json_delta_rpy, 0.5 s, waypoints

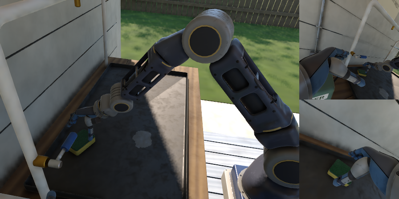R 811 -243 96, 25 24 -94, 91 -39 15, 81, tips 13 -10 103, 17 86 105, 3 90 105, -11 90 102. L 634 113 292, 4 -96 -28, -99 0 -15, 81, tips 13 10 103, 18 -89 104, 3 -89 105, -11 -90 102. Camera 522 280 635, 8 -82 -57, -99 -15 7

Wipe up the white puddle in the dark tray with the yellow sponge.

{"right": {"position": {"x": -86.3, "y": 77.3, "z": 40.0}, "rotation": {"roll": 0.0, "pitch": 0.2, "yaw": 0.0}, "thumb": {"thumb_x": -0.1, "thumb_y": -0.9, "thumb_z": 0.0}, "index": {"index_x": 0.1, "index_y": 3.2, "index_z": -1.5}, "middle": {"middle_x": 0.0, "middle_y": 0.0, "middle_z": -0.1}, "ring": {"ring_x": 0.1, "ring_y": 0.0, "ring_z": 0.0}}, "left": {"rotation": {"roll": 0.0, "pitch": -0.1, "yaw": 0.0}}}
